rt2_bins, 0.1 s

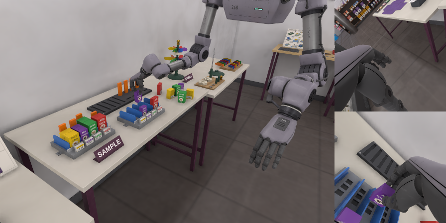R 434 -394 155, -10 -3 -99, 29 -96 0, 18, tips 15 31 125, 22 64 125, 5 63 126, -12 42 56, -28 40 51. L 487 387 220, 0 0 -100, -100 0 0, 96, tips 15 12 123, 26 -105 124, 5 -106 125, -16 -106 122, -40 -102 103. Base. Camera 1101 571 660, -60 -64 -47, -74 67 4

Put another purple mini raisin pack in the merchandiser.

0 135 132 124 128 128 128 246 128 128 128 128 128 128 128 128 128 128 128 128 128 128 128 128 128 128 128 128 128 0 128 128 128 128 128 128 128 128 128 128 128 128 128 128 128 128 128 128
